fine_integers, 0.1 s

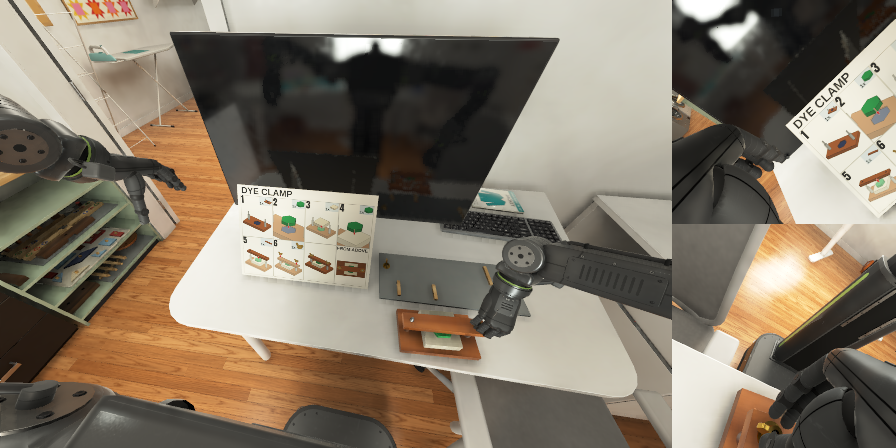R 393 -308 119, 20 -6 -98, -94 26 -21, 12, tips 13 27 105, 18 51 105, 4 52 105, -11 52 102, -23 54 92. L 403 401 383, 0 0 -100, -100 0 0, 81, tips 13 10 103, 18 -89 104, 3 -90 105, -11 -90 102, -24 -88 86. Base. Camera 132 14 664, 69 12 -72, 17 -99 0
39268,-30761,11874,-18246,23899,-2530,1233,1304,2672,10483,1763,5148,10545,373,5182,10531,-1068,5239,10192,-2281,5397,9222,40251,40114,38262,22198,-22198,-4,8060,1261,1035,10330,1774,-8904,10425,335,-8954,10525,-1056,-9012,10210,-2368,-8787,8574,0,0,0

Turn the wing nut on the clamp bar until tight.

38875,-30583,10231,-13612,27167,-2865,1265,1290,2669,10485,1762,5089,10498,374,5165,10523,-1070,5244,10189,-2278,5402,9220,40297,40117,38232,22187,-22189,-3,8060,1261,1035,10330,1774,-8904,10425,335,-8954,10525,-1056,-9012,10210,-2368,-8787,8574,-13,-3,0
